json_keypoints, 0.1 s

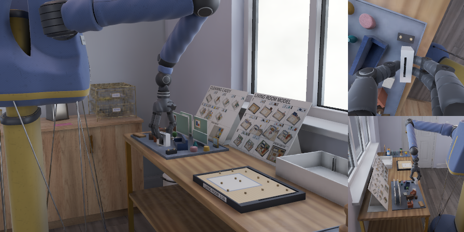R 506 -57 90, -3 -2 -100, -90 -43 4, 21, tips 0 -22 176, 15 21 178, -15 21 178. Base. Camera 197 -1858 508, 19 96 -18, 98 -20 -2
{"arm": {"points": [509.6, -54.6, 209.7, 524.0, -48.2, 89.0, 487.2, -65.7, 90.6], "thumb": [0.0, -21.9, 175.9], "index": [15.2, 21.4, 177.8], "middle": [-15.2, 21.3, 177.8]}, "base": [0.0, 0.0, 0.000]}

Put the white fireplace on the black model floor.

{"arm": {"points": [524.9, -93.7, 220.5, 531.9, -89.5, 100.0, 510.2, -103.4, 101.1], "thumb": [0.0, -9.8, 171.5], "index": [15.2, 11.0, 173.8], "middle": [-15.2, 10.9, 173.8]}}
